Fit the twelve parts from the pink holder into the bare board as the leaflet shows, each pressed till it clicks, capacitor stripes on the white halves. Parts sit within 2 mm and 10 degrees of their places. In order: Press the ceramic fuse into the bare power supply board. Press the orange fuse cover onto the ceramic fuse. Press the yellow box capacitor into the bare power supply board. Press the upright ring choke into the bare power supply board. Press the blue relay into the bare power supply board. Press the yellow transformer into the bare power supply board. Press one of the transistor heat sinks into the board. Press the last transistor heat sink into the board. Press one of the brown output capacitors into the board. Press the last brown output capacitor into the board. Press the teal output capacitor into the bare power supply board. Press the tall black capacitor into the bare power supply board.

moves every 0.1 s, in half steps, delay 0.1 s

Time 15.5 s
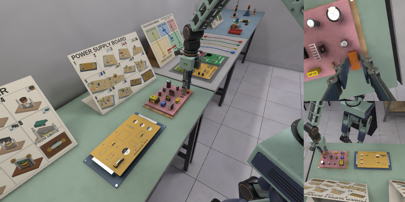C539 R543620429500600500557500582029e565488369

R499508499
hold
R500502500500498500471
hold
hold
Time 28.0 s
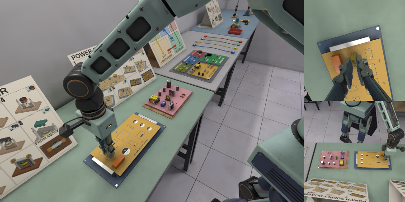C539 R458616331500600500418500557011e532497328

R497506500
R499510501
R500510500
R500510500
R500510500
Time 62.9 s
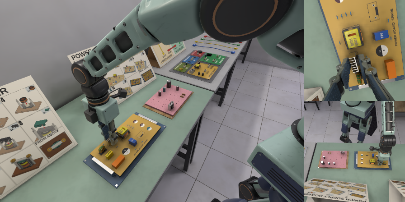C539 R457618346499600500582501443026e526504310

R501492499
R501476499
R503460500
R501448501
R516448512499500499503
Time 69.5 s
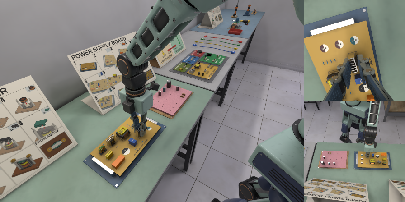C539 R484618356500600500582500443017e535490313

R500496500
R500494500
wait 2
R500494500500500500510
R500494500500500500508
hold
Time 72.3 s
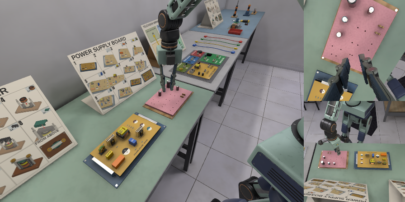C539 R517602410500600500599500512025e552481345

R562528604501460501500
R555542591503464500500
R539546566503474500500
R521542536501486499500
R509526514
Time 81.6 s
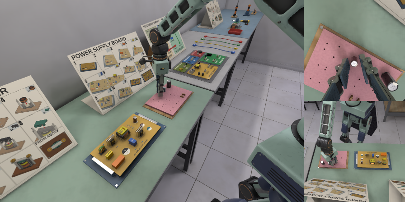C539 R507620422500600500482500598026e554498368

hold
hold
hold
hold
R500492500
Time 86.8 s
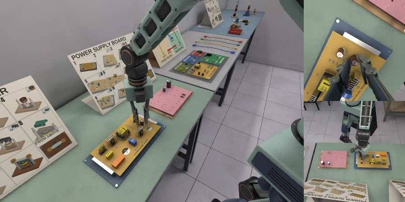C539 R485616368500600500598500518023e538488327

R503452506500502500500
R512456525500506500500
R525466558500514500500
R539474590500522500500
R547482609499526499500
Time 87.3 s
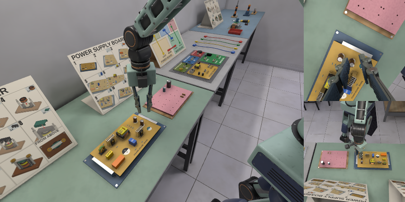C539 R489605377500600501599500510026e543483328

R551490621500528500500
R555498627500530500500
R556504625500530500500e500530562
R554514624500530500500
R548526616500528500500
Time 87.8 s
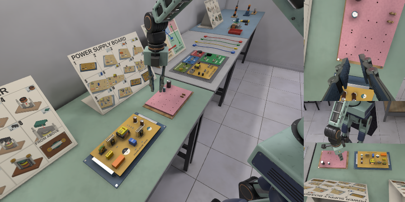C539 R504604410500600500599500483026e545487344

R547538606503524500500
R534542578503518500500
R520538546501512501500
R505526518
R500512506
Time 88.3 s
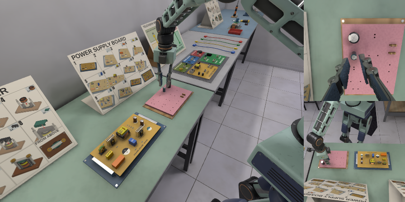C539 R513614431500600499594500466026e545500360

hold
hold
hold
R501510499
R503520500
R503526500
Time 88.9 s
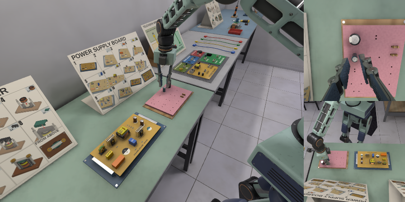C539 R513615431500600500594500467026e545501361

R500522500
R497516500
R499508501
R500504500
R501502499500500500474
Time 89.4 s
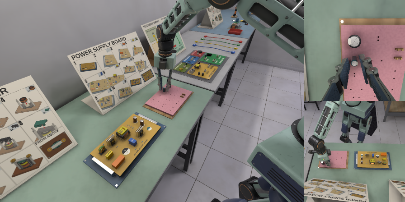C539 R514620431500600500594500466026e544503362

hold
hold
hold
R499498501
R500486500
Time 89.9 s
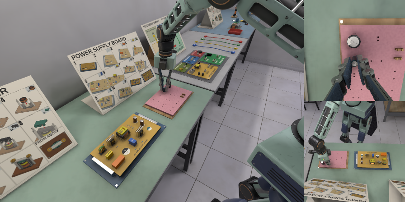C539 R514620431500600500594500466015e544503362

R500472497
R497466486
R492468471
R483474438
R472478409
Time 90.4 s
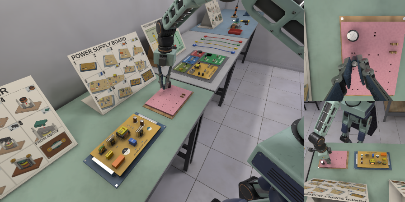C539 R513614428499600500594501467015e545498359

R466486390
R464492380e488464418
R465496378
R463498376
R464504377
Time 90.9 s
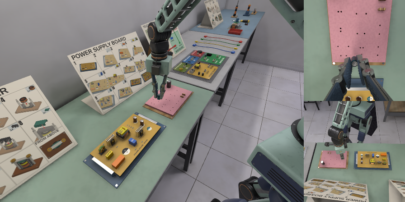C539 R504610399499600501594501467015e543487339

R466508381499500499500
R469512389
R471516402
R479518434
R488518459
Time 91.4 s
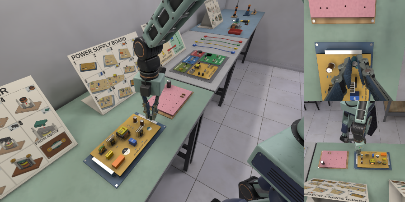C539 R495612371500600501594500467015e541483322

R497512483
R498504496
hold
hold
R501504501
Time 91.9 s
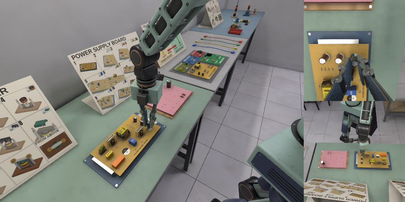C539 R493615363500600500594500467015e540484320

R501506501
R501510501
R499510501
R499512501
R500512500
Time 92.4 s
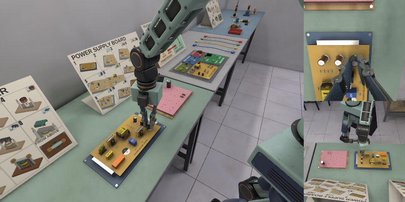C539 R493617363500600500594500467015e540485320

hold
hold
R500512500
R500518500
hold
hold
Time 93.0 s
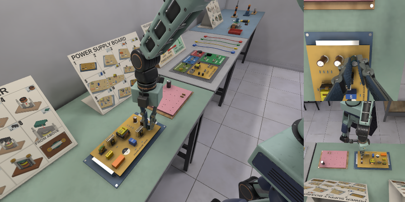C539 R493618363500600500594500467014e539486321

R500506500
R500496500
R500494500
hold
hold
R500494500500500500510
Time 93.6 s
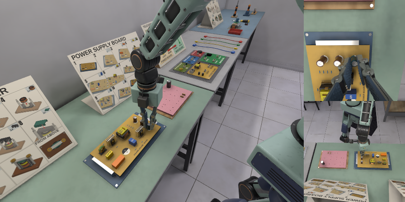C539 R493618363500600500594500467015e539486320

R500494500500500500508
hold
hold
R500492500
R500478500
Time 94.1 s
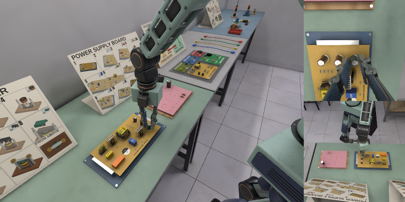C539 R493618363500600500594500467023e540485320

R502466504
R503460508
R510464528500500500512
R521474560
R532482592
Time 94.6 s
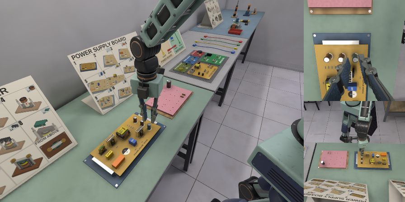C539 R494609366500600500594501467025e544481320

R540488613
R542492620e498516561
R542496620
R543498624
R542500623
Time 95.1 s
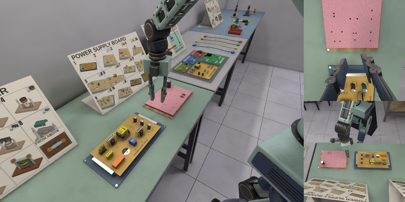C539 R504606395500600500594500467035e544484336

R542502626
R542506623
R540510616
R537514608
R529518587
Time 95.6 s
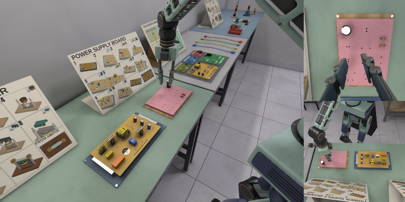C539 R516607428500600499594500467035e547494357

R518520555
R508514527
hold
hold
hold
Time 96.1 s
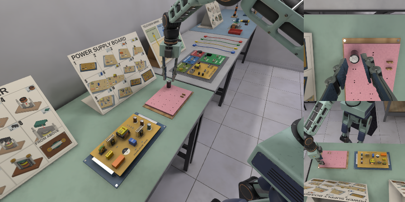C539 R521611441500600499594500467035e549502367

R500512500
R501524501
R500532500
R500530500
R500522500
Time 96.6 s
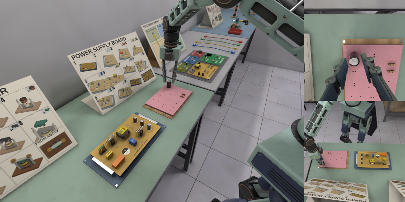C539 R521615441500600500594500466035e548504368

R500512500
hold
R500500500500500500465
R500500500
hold
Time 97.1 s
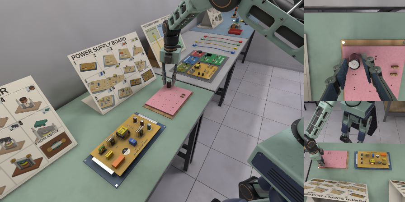C539 R521618441500600500594500466033e548506369

hold
R500498500
R500484500
R498464496500496500500
R491440475500480500500
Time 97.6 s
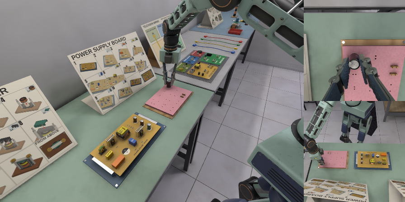C539 R521617441500600500594500466023e548505368

R478424453500460500500
R467428429501440499500
R461442412500426497500e505440439
R460462408499422499500e505452445
R457476405499420499500
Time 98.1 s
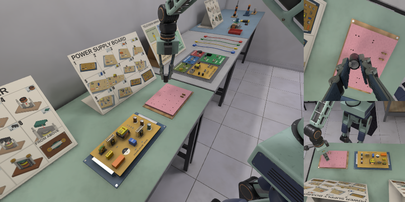C539 R514600427500600501600500508023e550490356

R460488408499422499500
R457494405499420499500
R458500407499422499500
R458500407497420500500
R460500408497420500500
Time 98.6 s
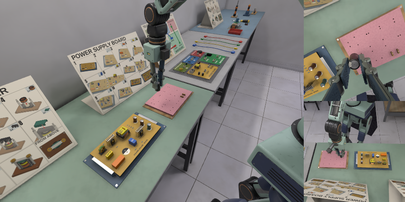C539 R502596402500600501567499574023e552481345

R457500408500420500500
R458502407500422500500
R457500405499422501500
R458500407497420500500
R458502410499420499500
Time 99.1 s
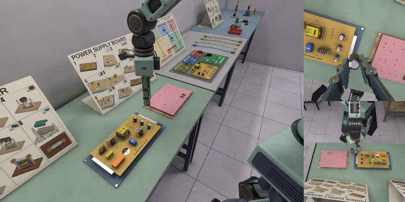C539 R491597377500600500498500600023e553477338

R458506407500420500500
R458512410499422501500
R458522410499422501500e475514480
R460534411500424500500e467522480
R464548418500432500500
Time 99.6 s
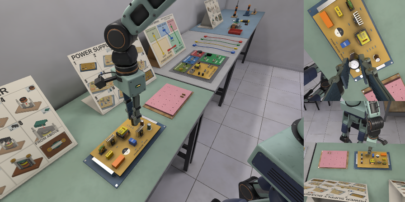C539 R479599352500600500429500571023e549479333

R469558433499442501500
R479554458499462501500
R491540481499484501500
R498520493
R501506499
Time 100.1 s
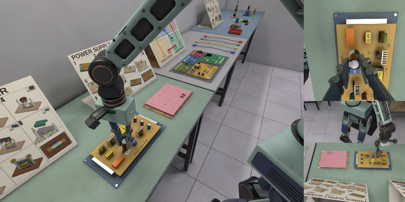C539 R472612337500600500406500534023e540487332

R500500500500500500500
hold
hold
R499504499
R496506499
R497510500
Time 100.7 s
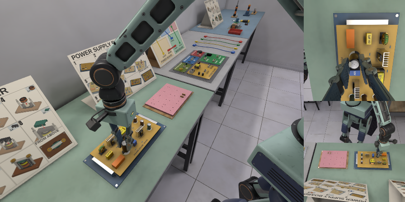C539 R472613336500600500406500534023e540487332

R500510500
R500510500
R500510500
hold
hold
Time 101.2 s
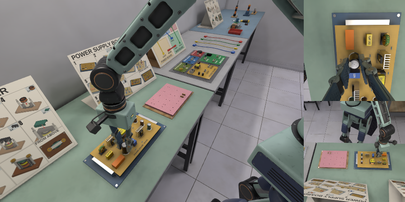C539 R472616336500600500406500534023e539489332

R500514500
R500520500
hold
hold
R499506499
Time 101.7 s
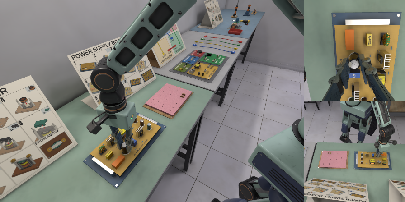C539 R472616337500600500406500534023e538489332

R499496499
R500494500
hold
hold
R499494499500500500510
R499494499500500500509
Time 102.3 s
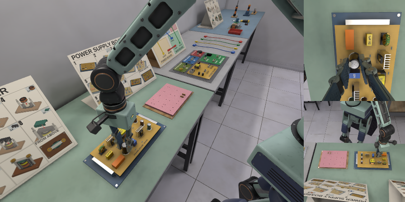C539 R472616337500600500406500534023e539489332

hold
hold
R501494501
R501478501
R501452501500500500540
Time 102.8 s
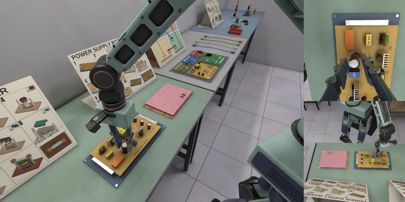C539 R472614337500600500406500534032e539488332

R501422501500500500540
R506400514500500500540
R513390536500500500540
R519396562500500500540
R527414582499500499540
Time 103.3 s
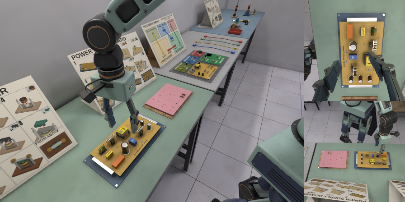C539 R473590342499600500406499534076e549478332

R530434591500500497540
R530446591500500497540
R527460574499500499527
R518476552500500500500
R508486529
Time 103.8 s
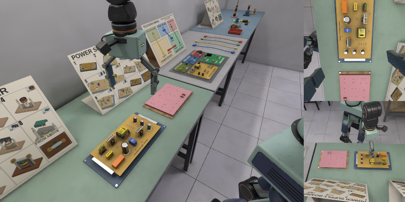C539 R481574364500600499406500534138e559473338

hold
hold
hold
hold
hold
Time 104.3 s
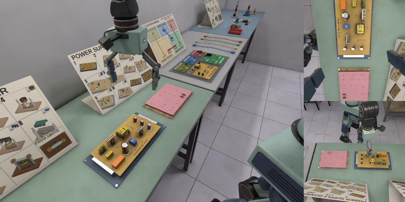C539 R482573366500600500406500534138e560473339

hold
hold
hold
hold
hold
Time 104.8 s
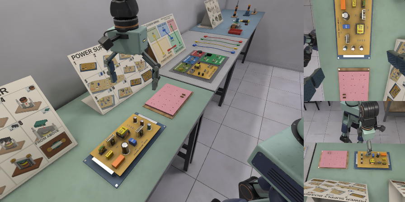C539 R482573366500600500406500534138e560473339

done
